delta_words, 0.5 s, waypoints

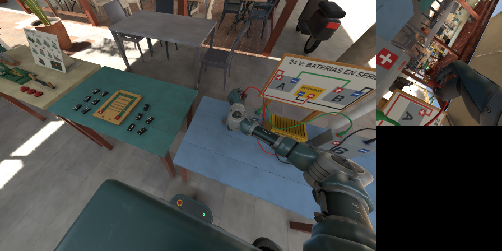R 300 485 525, 78 8 62, -62 0 78, 9, tips 15 32 124, 24 56 126, 7 54 125, -11 43 56, -22 42 51. Base. Head 22 57. Camera 1522, 0 84 55, 100 0 0

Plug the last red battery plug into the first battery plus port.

R left 1 down 45 near 3 tipaway 2 tipleft 2 close 9t502520493i497489495m499491495r500500500l500500500 B500500500
